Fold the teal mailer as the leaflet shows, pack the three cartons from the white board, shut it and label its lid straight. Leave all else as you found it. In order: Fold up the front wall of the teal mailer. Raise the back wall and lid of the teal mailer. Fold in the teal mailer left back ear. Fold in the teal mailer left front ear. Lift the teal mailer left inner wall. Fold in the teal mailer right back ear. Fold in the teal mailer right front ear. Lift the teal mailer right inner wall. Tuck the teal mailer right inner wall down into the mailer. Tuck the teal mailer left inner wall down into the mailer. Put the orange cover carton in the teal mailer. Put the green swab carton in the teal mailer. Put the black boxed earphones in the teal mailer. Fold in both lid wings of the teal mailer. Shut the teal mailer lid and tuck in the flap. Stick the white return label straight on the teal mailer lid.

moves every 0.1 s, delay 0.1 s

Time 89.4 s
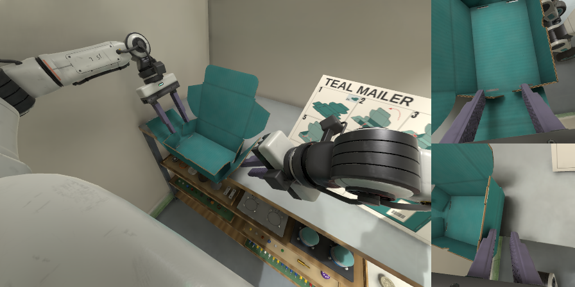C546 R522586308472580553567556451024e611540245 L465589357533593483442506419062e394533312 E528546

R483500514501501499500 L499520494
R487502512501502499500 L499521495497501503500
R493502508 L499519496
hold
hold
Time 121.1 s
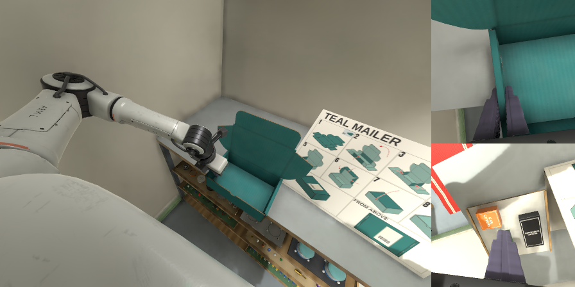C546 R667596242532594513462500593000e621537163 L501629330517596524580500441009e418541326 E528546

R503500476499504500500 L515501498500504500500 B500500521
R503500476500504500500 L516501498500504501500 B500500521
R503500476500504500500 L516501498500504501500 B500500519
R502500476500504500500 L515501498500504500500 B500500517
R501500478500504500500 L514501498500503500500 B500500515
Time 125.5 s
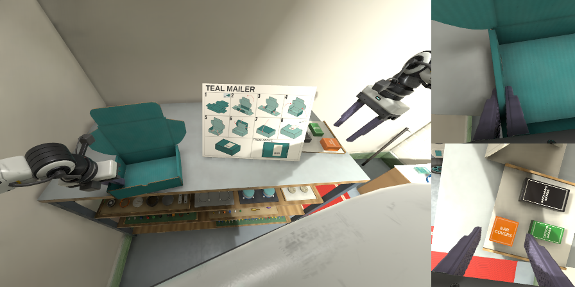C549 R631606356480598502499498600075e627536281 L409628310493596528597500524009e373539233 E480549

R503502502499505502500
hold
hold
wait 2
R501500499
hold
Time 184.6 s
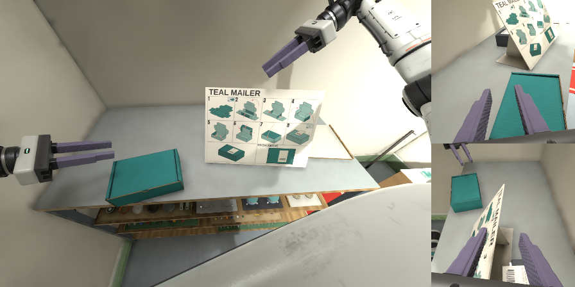C549 R541552374426567495504512599055e603534308 L418589320574542552558500418040e368547211 E480549

Re503490497
Re503487497
Re503487496
Re502488497
Re501488497
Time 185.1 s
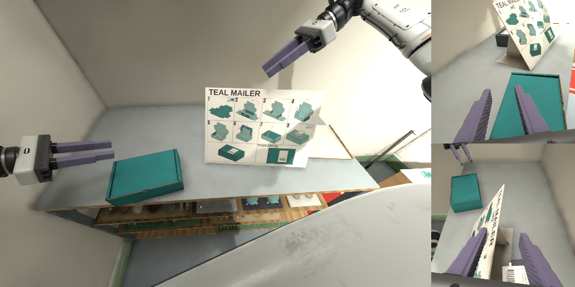C549 R541552374426567495504512599055e605527307 L418589320574542552558500418040e368547211 E480549

Re500488498
Re500488497
Re499486498
hold
hold
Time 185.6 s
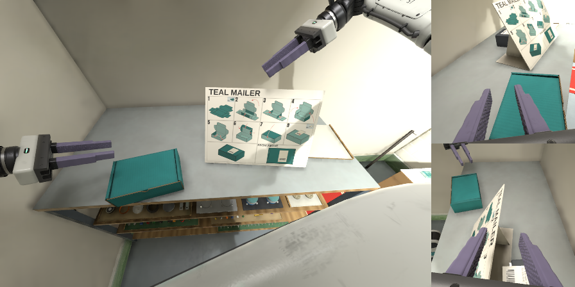C549 R541552374426567495504512599055e605520305 L418589320574542552558500418040e368547211 E480549

hold
R502510496493500500500
R504519493486501501500
R504522493484501501500
R503521492485500501500
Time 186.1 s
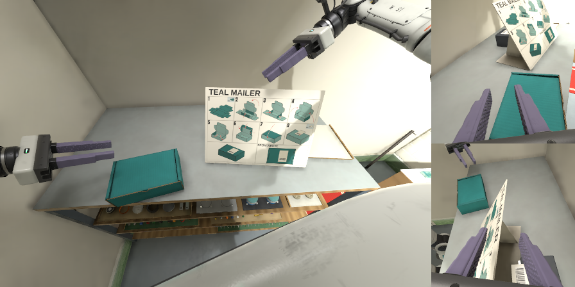C549 R542557373425565487505526597055e603521307 L418589320574542552558500418040e368547211 E480549

R499521490486500501500
R497521489487500501500
R496521489490500500500
R496519490493500500500
R497511493496500500500
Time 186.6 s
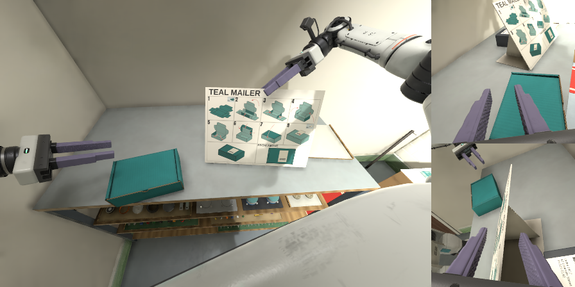C549 R541569367424559472505547588055e599527311 L418589320574542552558500418040e368547211 E480549

hold
R500500500
hold
R500500500500500500460
R500500500500500500460
R500500500500500500460
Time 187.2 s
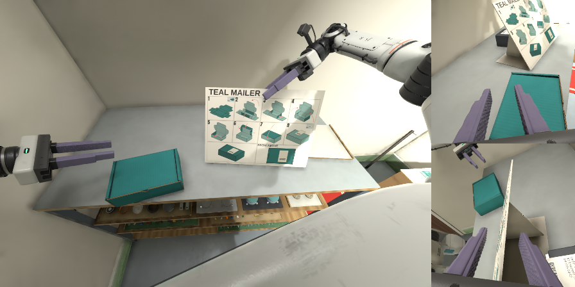C549 R541571366424558471505550587055e599529311 L418589320574542552558500418040e368547211 E480549

hold
R500500500500500500467
hold
hold
hold
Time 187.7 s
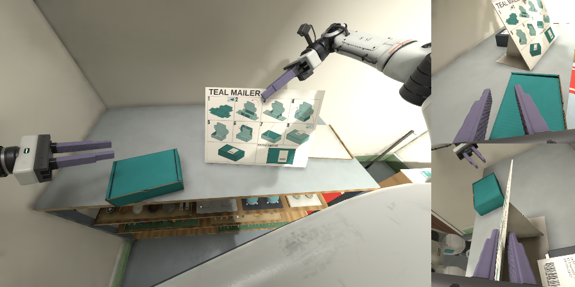C549 R541571366424558471505550587014e599529311 L418589320574542552558500418040e368547211 E480549

hold
hold
hold
R497499497
R493497493500499500500e505494495
R491497490500498500500
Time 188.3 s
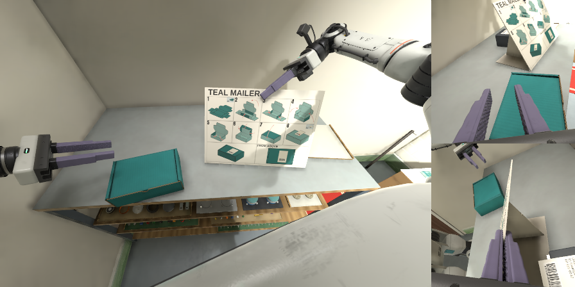C549 R540570365424558471505550587003e600528310 L418589320574542552558500418040e368547211 E480549

R490497488500497500500
R489498486500497500500
R487498486499497501500
R487498485499497501500
R487498485499497500500
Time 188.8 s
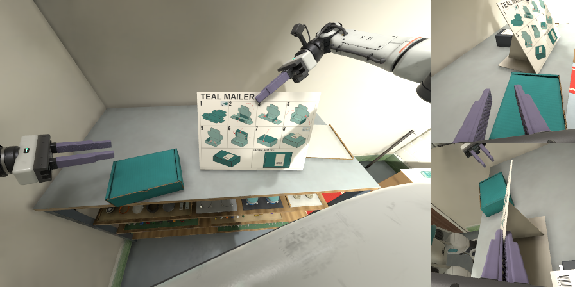C549 R534570358426558467500549587003e603527308 L418589320574542552558500418040e368547211 E480549

R487499485499497500500
R487499486500497500500
R488499486500497500500
R489499487
R491501489499498501500
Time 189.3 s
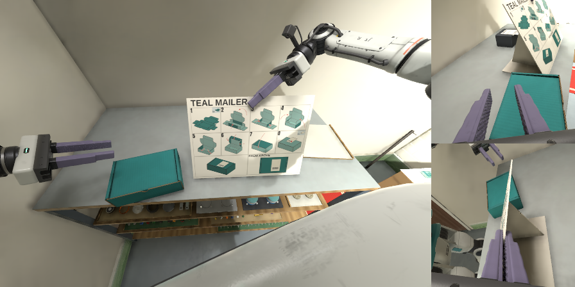C549 R527569350428559464496549587003e605526306 L418589320574542552558500418040e368547211 E480549

R493502491
R496502495499499500500
hold
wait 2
R500501499500500500525
hold
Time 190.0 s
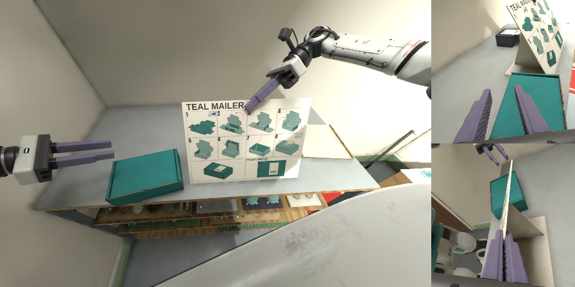C549 R524570347428558462494549587003e606527306 L418589320574542552558500418040e368547211 E480549

hold
hold
hold
hold
R509492506
R525478516e495492503
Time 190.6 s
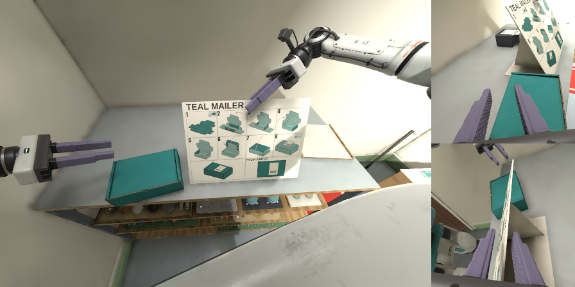C549 R524570347428558462494549587028e606527305 L418589320574542552558500418040e368547211 E480549

R537471522496504502500e495493503
R541473523489512504500e499498501
R541479521483518506500
R539484519479523508500
R536489518477525509500
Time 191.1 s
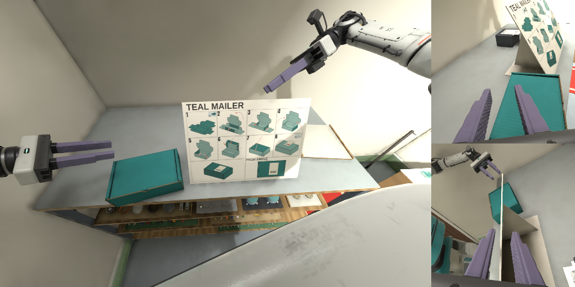C549 R541559357421551465503559581028e606526306 L418589320574542552558500418040e368547211 E480549

R535492518477525509500
R532499517477526508500
R529510516477526508500
R527521515477525509500
R525530515477526509500
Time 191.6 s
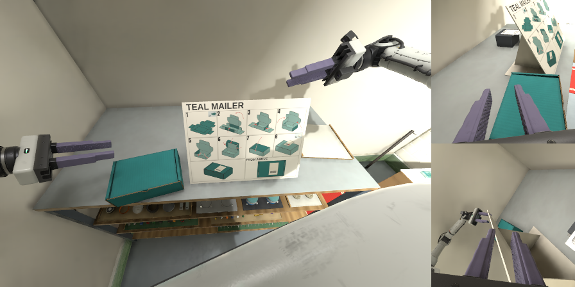C549 R561556367403525495521591536028e616533297 L418589320574542552558500418040e368547211 E480549

R520537513477526509500
R515543510478525508500
R506548506481521507500
R493552500486516505500
R485554496490512503500
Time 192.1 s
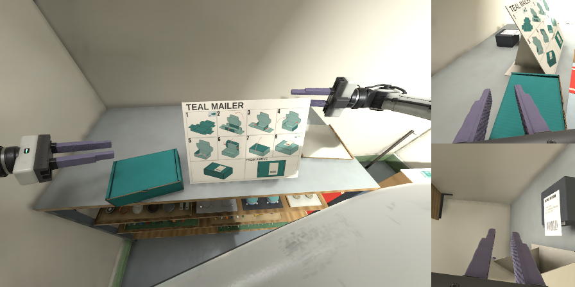C549 R570578373406514532511599487028e626539283 L418589320574542552558500418040e368547211 E480549

R483554494491511503500
R487542495492508502500
R494520497
hold
hold
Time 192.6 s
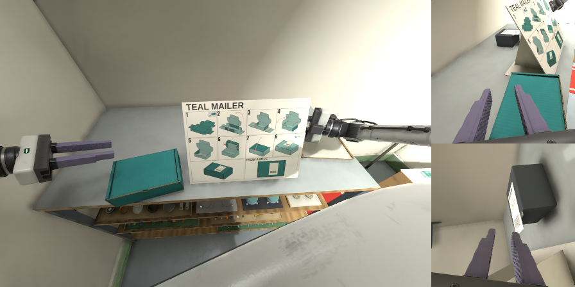C549 R564601371412516545502596471028e625542283 L418589320574542552558500418040e368547211 E480549

hold
R498514498
R495527496500501500500
R489528498e490508515
R483521502e488507518
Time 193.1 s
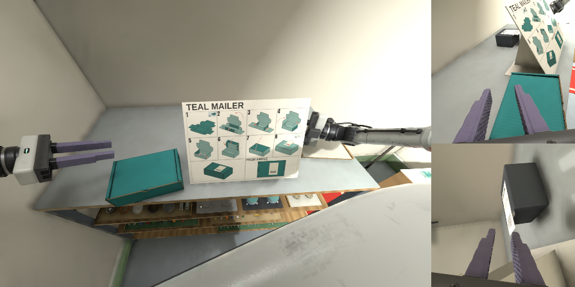C549 R563606370412516545502596471028e624544286 L418589320574542552558500418040e368547211 E480549

R475511507501500500500
R472504510
R476500511
R482500511
R490500507
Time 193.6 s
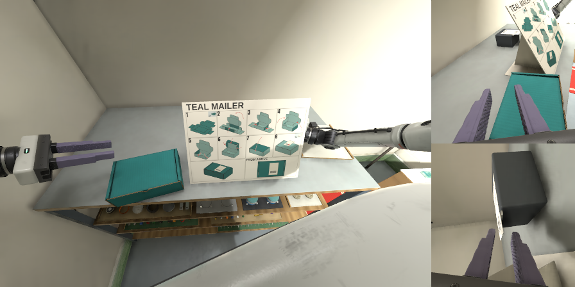C549 R551612373412515545502596472028e618547293 L418589320574542552558500418040e368547211 E480549

hold
hold
hold
R500500500500500500472
hold
hold
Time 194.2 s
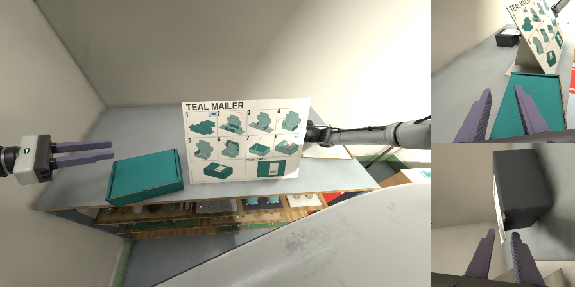C549 R548612376412515546502596472028e617547295 L418589320574542552558500418040e368547211 E480549

hold
hold
hold
hold
R500508499
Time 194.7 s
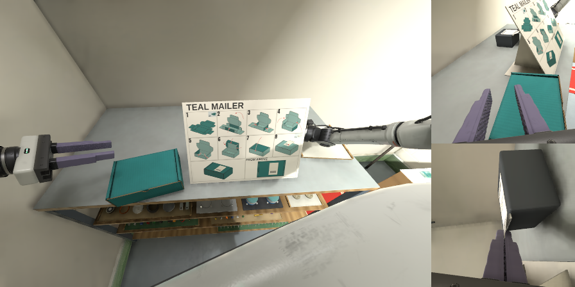C549 R548610376412513546501597474000e617547295 L418589320574542552558500418040e368547211 E480549

R500507499
R500505499
R500503499
R500499499
R500493499
R502483503
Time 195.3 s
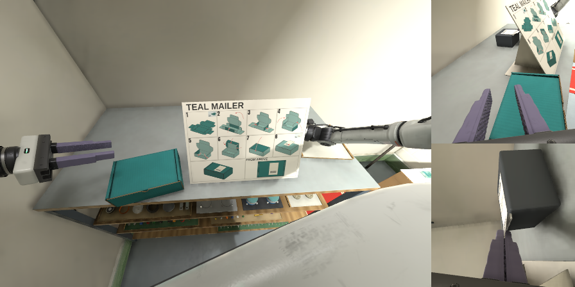C549 R548610376412515546502596473000e618546294 L418589320574542552558500418040e368547211 E480549

R504476507
R508472512
R512468516
R520457521
R524446524
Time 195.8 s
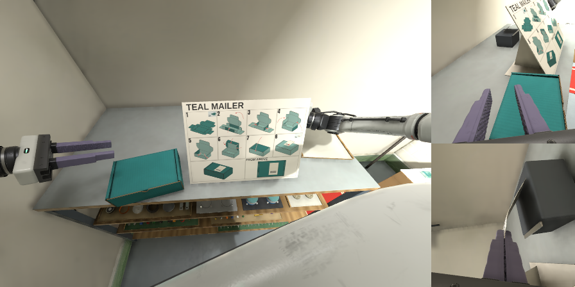C549 R551596381412515546502596472000e621542290 L418589320574542552558500418040e368547211 E480549

R518437520
R509433515
R501431509e504485493 Le500501500
R493432505
R478436499
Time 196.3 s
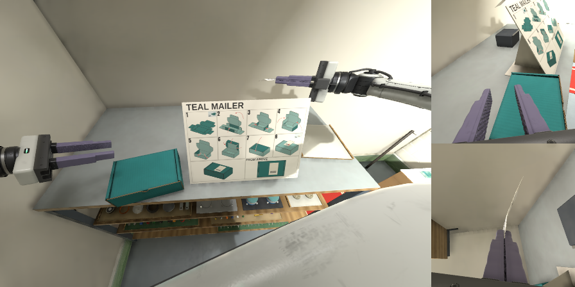C549 R559562390412516545503596472000e624535287 L418589320574542552558500418040e368547211 E480549

R464445493
R449462485500499500500
R439480479500498500500
R435492476500497501500
R435498475500497501500e493491509
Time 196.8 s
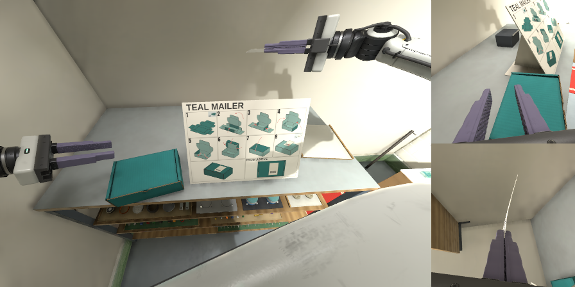C549 R536537385412516544504596472000e624531286 L418589320574542552558500418040e368547211 E480549

R434501474500497500500e490487513
R434500474500498500500e485486518
R435501474500498500500e481484521
R435501474500497500500e476482524
R436503472500497500500e471482526
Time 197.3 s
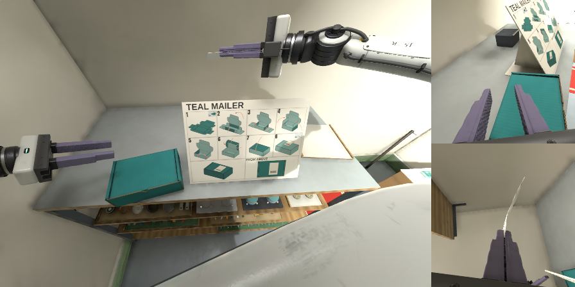C549 R500537371410516540504596472000e617523294 L418589320574542552558500418040e368547211 E480549

R438507469500497500500
R444513462500497501500
R450520456500497500500e470494521
R454524454500498500500e468497521
R455526453500498500500
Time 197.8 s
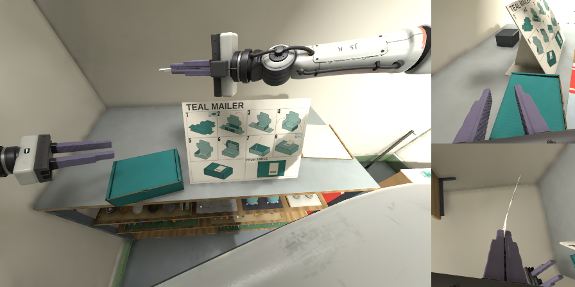C549 R467543351408516535506596472000e600516307 L418589320574542552558500418040e368547211 E480549

R456527452500497500500
R459529453500497500500
R471540457500497500500e460523519
R483552462500497500500e468538515
R493560467500497501500e478548511
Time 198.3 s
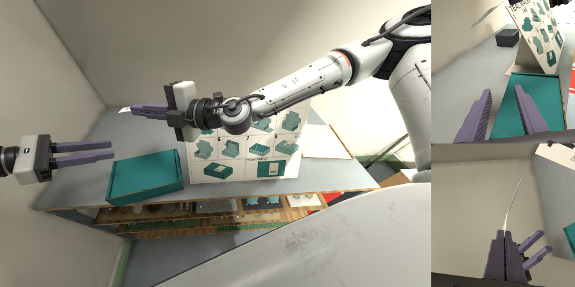C549 R446557328406516531507596472000e577520319 L418589320574542552558500418040e368547211 E480549

R498564470e484553506 Le500502500
R501565475500498500500e489555501
R502562480e491550497
R502539488
hold
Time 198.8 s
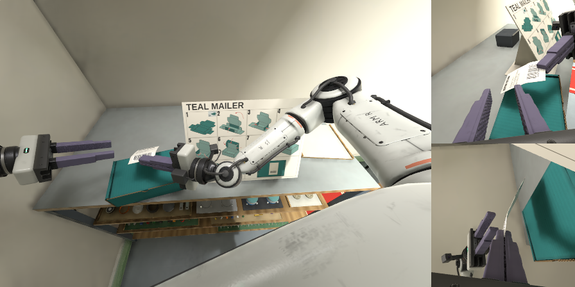C549 R444594310405515527508596473000e567549321 L418589320574542552558500418040e368547210 E480549

R501501500
hold
R500501501 L503502500500500500460
R500507500 L519514500500499500500
R500514498 L534525501500498500500e502507506
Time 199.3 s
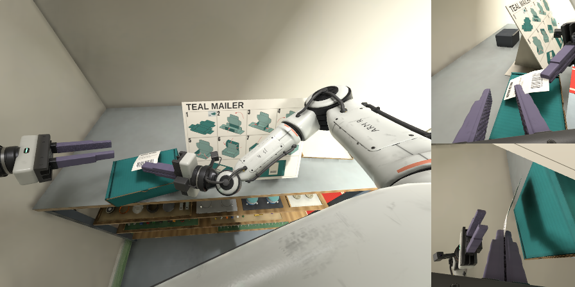C549 R444597309405516527508596473000e567551321 L419589320574542552558500418040e368547210 E480549

R501518496 L535524509e503507513
R502517495 L528519516
R502515496 L524517516
R501513496 L522517513
R500509497 L515518508
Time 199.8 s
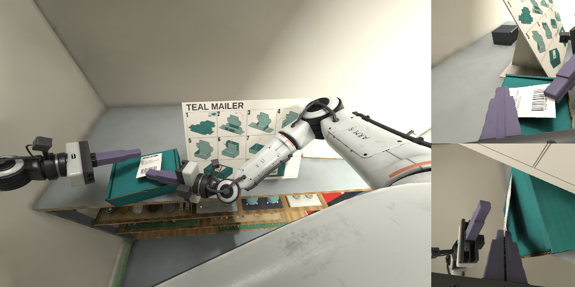C549 R445606307405516527508596473000e566558319 L435601325573542553559500419000e371553218 E480549

R500506498 L508518503
L503515501
L500512500
L500508500
L500505500
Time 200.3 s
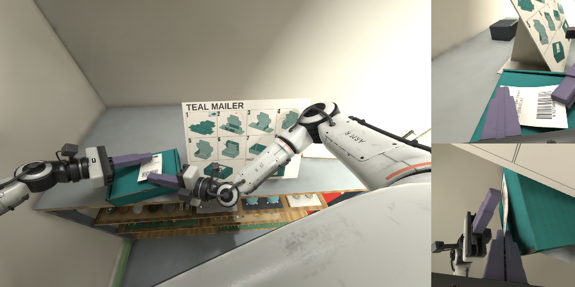C549 R445609306405516527508596473000e566560319 L440610328573542554559500419000e373558222 E480549

hold
hold
R500500500500500500510
hold
hold
hold
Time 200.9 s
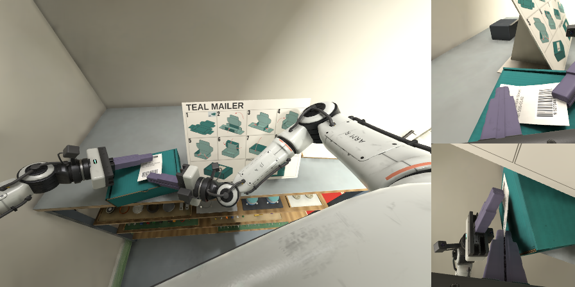C549 R445609306405516527508596473000e566560319 L440610328573542554559500419000e373558222 E480549

hold
hold
hold
R500499500
R501498500
R506497496
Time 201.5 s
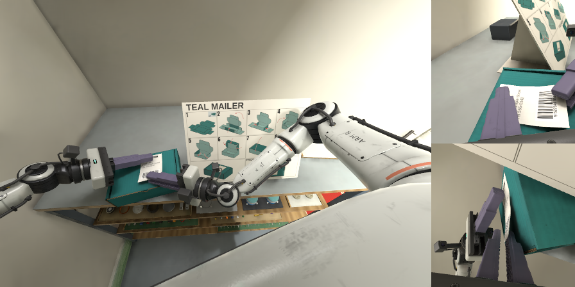C549 R445609306405516527508596473010e566560319 L440610328573542554559500419000e373558222 E480549

R513498493500499500500e509496500 L500502498
R525497494500498500500e526494498 L501502494
R534494499500497500500e545497491 L502502490
R533491502500496500500 L505502483
R526489504500497500500 L506502478
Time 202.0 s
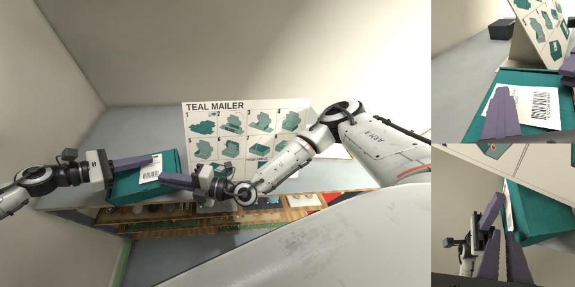C549 R455607304404516525509596473010e578558317 L440610326573542554559500419000e372558221 E480549

R522488504500497500500e534489489 L507502475
R522488505e536493485 L507502474
R524489505500498500500 L507502475
R523488505500497501500 L506502477
R522488505500497501500 L505501481
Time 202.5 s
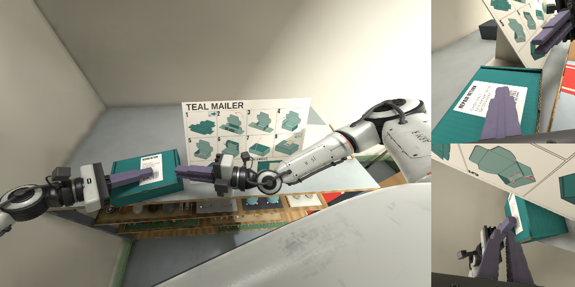C549 R469600307403516520511596473010e598553310 L444611313573542554559500420000e370556210 E480549

R521489505500498500500 L504501486
R513493503 L502501493
hold
L500501500
hold
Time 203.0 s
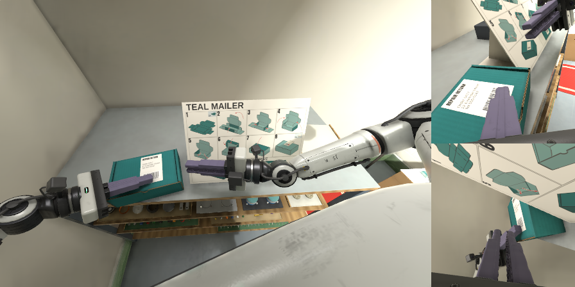C549 R477596308403516517511596474010e608548303 L446611307573542554559500419000e370555206 E480549

hold
hold
R503496501500500500540 L493478500500500500540
R507493502500500500540 L485456500500500500540
R509491502500500500540 L472453499500500500540e496475485
R508492502500500500540 L461461499500500500540
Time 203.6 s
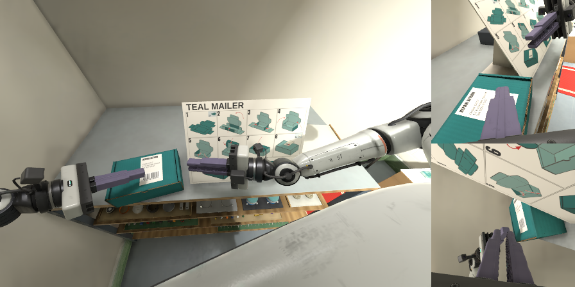C549 R479594309403516517511596474018e610547302 L441599306573542554559500419000e368550203 E480549

R507492503500500500540 L456464499500500500540
R507492502500500500520 L458467498500500500540
L474480499500500500529
R501498500 L492494500
hold
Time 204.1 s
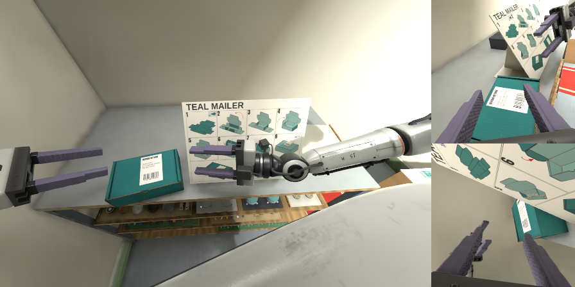C549 R483590310403516517511596474070e615545298 L422583305573543554560500420070e368542195 E480549

hold
hold
hold
hold
hold
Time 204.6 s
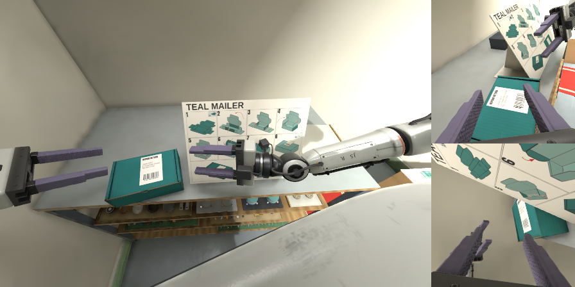C549 R483590310403516517511596474070e615545297 L423584305573542554560500420070e368542195 E480549

hold
hold
hold
hold
hold
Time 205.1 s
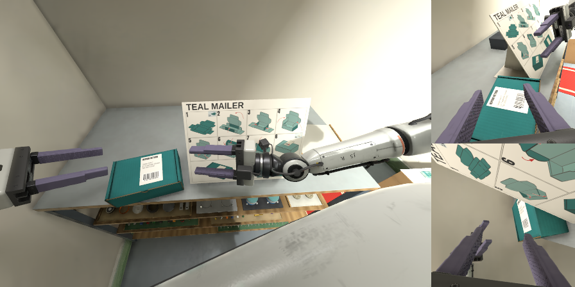C549 R483590310403516517511596474070e615545297 L423584305573542554560500420070e368542195 E480549

done
